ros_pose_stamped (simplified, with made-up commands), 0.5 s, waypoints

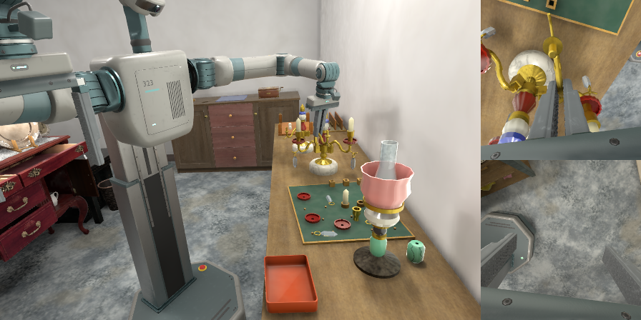R 454 -478 442, 0 0 -100, 0 -100 0, 128. L 452 507 219, -18 10 -98, -50 -86 0, 9. Base. Camera 928 -608 594, -59 72 -37, 79 60 -9
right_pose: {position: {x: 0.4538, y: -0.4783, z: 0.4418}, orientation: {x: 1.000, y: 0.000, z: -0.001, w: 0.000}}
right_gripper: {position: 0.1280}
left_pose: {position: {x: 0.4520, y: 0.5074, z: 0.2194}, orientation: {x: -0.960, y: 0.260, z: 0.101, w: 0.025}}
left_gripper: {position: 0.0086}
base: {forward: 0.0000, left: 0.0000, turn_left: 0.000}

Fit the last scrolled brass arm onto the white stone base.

right_pose: {position: {x: 0.4536, y: -0.4784, z: 0.4419}, orientation: {x: 1.000, y: 0.000, z: -0.001, w: 0.001}}
left_pose: {position: {x: 0.3353, y: 0.5997, z: 0.2989}, orientation: {x: -0.987, y: 0.155, z: 0.038, w: -0.029}}
left_gripper: {position: 0.0000}
